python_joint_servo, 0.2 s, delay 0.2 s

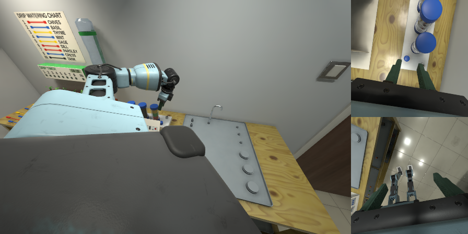R joints 105 39 -56 131 -71 116 -85, 323 -167 349, 1 0 -100, 0 -100 0, 110. L joints 81 97 -71 93 -101 95 -43, 281 682 189, -26 22 -94, 65 76 0, 38. Torso joints 461. Base. Head 66 39. Camera 111 80 609, 32 71 -63, 91 -41 0
right.servo_j([1.837, 0.682, -0.976, 2.280, -1.246, 2.017, -1.488])
right.gripper.move(0.110)
left.servo_j([1.408, 1.699, -1.235, 1.631, -1.761, 1.655, -0.759])
left.gripper.move(0.038)
torso.move(0.461)
base.move(0.000, 0.000, 0.000)
head.move(1.152, 0.686)

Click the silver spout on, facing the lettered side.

right.servo_j([1.841, 0.680, -0.975, 2.288, -1.239, 2.015, -1.476])
left.servo_j([1.407, 1.706, -1.238, 1.636, -1.758, 1.648, -0.760])
base.move(0.040, -0.023, -0.145)
